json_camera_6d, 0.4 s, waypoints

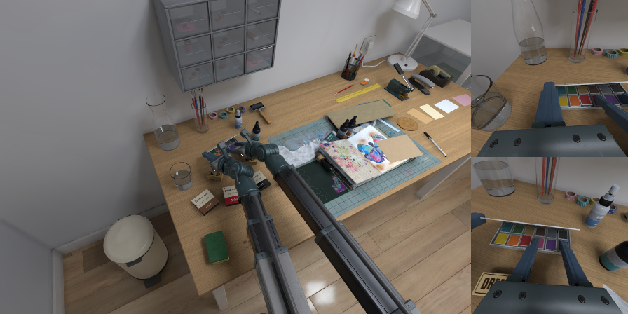R -12 -45 1092, -54 -12 84, 75 -52 41, 44. L -124 -9 1020, -60 -25 76, 74 -52 42, 0. Camera 845, -1 -63 -78
{"right": {"position": [-0.012, -0.045, 1.092], "rotation": [-0.385, -0.845, -0.371, 0.751, -0.520, 0.406], "gripper": 0.044}, "left": {"position": [-0.124, -0.009, 1.020], "rotation": [-0.287, -0.815, -0.502, 0.744, -0.520, 0.418], "gripper": 0.000}}

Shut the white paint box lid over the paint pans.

{"right": {"position": [-0.012, -0.043, 1.095], "rotation": [-0.401, -0.844, -0.356, 0.749, -0.526, 0.404], "gripper": 0.044}, "left": {"position": [-0.132, 0.004, 1.017], "rotation": [-0.293, -0.817, -0.496, 0.749, -0.519, 0.413], "gripper": 0.000}}
